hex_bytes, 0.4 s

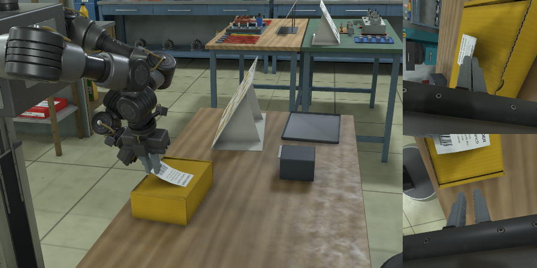R -147 549 1125, 8 96 26, 95 0 -30, 14. L -153 607 1260, 74 49 -46, -48 87 15, 0. Base. Camera 726, -1 37 93, 100 3 0

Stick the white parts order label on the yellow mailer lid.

800800800800800800DF27FA8A78228088027FDDF0800800800
